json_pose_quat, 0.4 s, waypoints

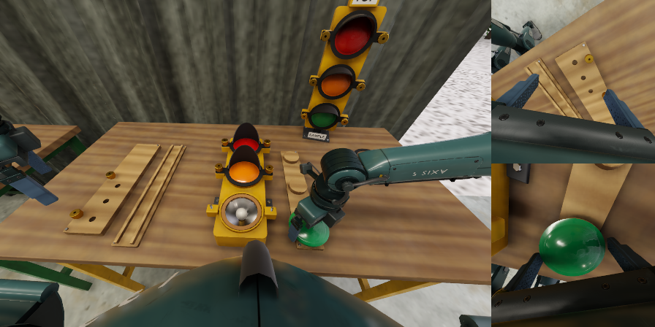R 322 -155 886, -1 0 -100, 53 -85 -1, 110. L 317 448 1031, 0 -1 -100, 67 74 -1, 110. Base. Head 3 44. Camera 111 4 1307, 72 4 -69, 5 -100 0
{"right": {"position": [0.322, -0.155, 0.886], "rotation": [0.003, -0.961, -0.277, 0.005], "gripper": 0.110}, "left": {"position": [0.317, 0.448, 1.031], "rotation": [0.001, 0.357, 0.934, -0.005], "gripper": 0.110}, "base": [0.000, 0.000, 0.000], "head": [0.053, 0.766]}

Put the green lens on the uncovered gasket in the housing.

{"right": {"position": [0.322, -0.155, 0.885], "gripper": 0.106}, "head": [0.053, 0.765]}
